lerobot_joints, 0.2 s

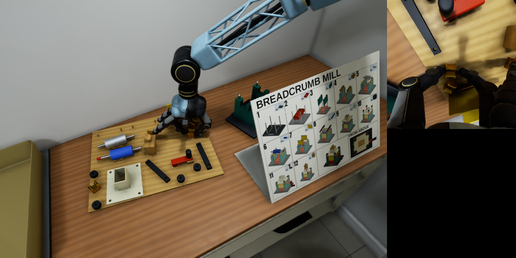R joints 30 72 58 100 -75 54 6, 735 116 36, 2 4 -100, 59 81 5, 34, tips 0 -30 176, 30 125 157, 0 27 178, -30 124 157. Torso joints 626. Base. Camera 220 311 653, 62 -25 -74, -45 -89 -8
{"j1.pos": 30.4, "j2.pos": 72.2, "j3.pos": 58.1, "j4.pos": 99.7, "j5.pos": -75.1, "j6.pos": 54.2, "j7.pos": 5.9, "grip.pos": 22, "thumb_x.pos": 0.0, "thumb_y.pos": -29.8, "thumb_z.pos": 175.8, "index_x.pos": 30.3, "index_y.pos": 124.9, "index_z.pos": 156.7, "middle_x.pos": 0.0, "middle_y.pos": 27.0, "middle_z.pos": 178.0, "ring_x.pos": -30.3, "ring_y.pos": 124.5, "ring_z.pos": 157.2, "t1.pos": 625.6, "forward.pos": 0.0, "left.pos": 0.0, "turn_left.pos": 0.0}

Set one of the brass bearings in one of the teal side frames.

{"j1.pos": 30.4, "j2.pos": 72.2, "j3.pos": 58.1, "j4.pos": 99.7, "j5.pos": -75.1, "j6.pos": 54.1, "j7.pos": 5.9, "grip.pos": 16, "thumb_x.pos": 0.0, "thumb_y.pos": -24.8, "thumb_z.pos": 175.8, "index_x.pos": 30.3, "index_y.pos": 124.4, "index_z.pos": 156.2, "middle_x.pos": 0.0, "middle_y.pos": 22.0, "middle_z.pos": 178.0, "ring_x.pos": -30.3, "ring_y.pos": 125.5, "ring_z.pos": 156.8, "t1.pos": 625.8, "forward.pos": 0.0, "left.pos": 0.0, "turn_left.pos": 0.0}
